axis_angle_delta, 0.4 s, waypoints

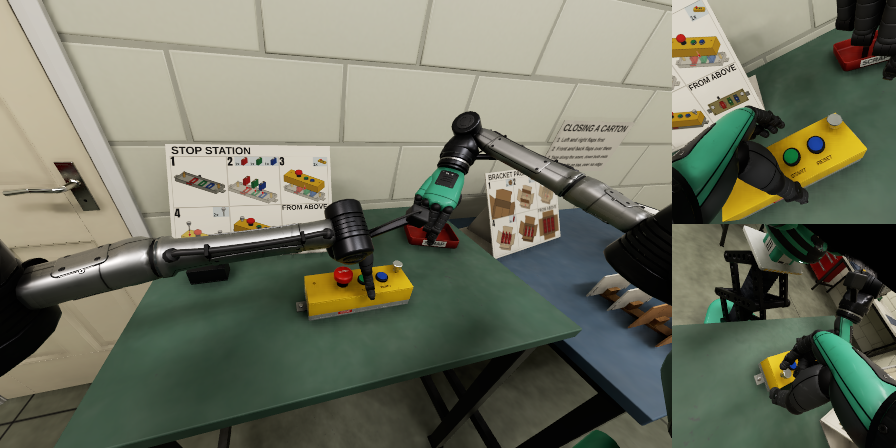R 441 -385 1033, 1 1 -100, -56 83 0, 16, tips 15 25 125, 15 68 125, 6 43 74, -10 40 66, -21 39 60. L 450 -229 959, -6 -29 -95, -98 18 1, 92, tips 15 7 125, 21 -100 125, 4 -100 126, -12 -101 122, -28 -100 104. Base. Camera 152 -34 1297, 78 -33 -53, -36 -93 5

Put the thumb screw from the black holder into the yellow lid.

right position: 0.0 0.0 0.0; gripper: 1.5; thumb: 0.0 0.0 0.0; index: 0.0 0.0 0.0; middle: 0.0 0.0 0.0; ring: 0.0 0.0 0.0; little: 0.0 0.0 0.0
left position: 0.2 1.9 4.7; rotation: 0.59 0.21 -0.78 0.1; gripper: 9.2; thumb: 0.0 0.1 0.0; index: 0.0 0.0 0.0; middle: 0.0 0.0 0.0; ring: 0.0 0.0 0.0; little: 0.0 0.0 0.0
base: 0.0 0.0 0.0
